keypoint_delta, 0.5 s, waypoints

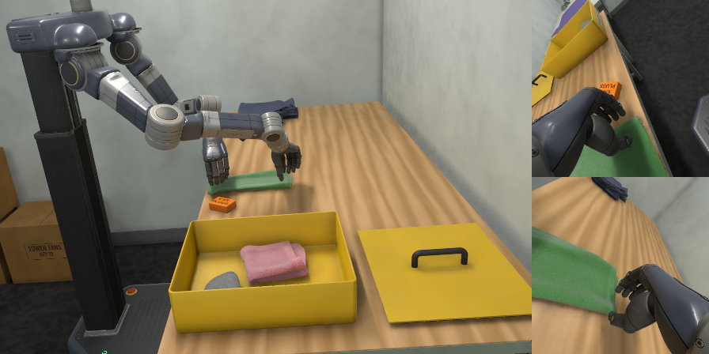R 9 584 1460, 3 99 10, 29 -11 95, 34, tips 15 22 124, 21 72 125, 4 72 125, -13 72 122, -28 74 110. L -218 584 1465, -1 100 8, -13 -8 99, 33, tips 15 -23 124, 21 -71 126, 4 -71 125, -13 -72 122, -27 -74 109. Base. Camera 639, -3 38 93, 100 8 0

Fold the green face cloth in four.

R502477527492499482501505493t500496500i500502500m500503500r500503500l500503500 L494477530495505491507498478t500504500i500497500m500496500r500497500l500497500 B500500500
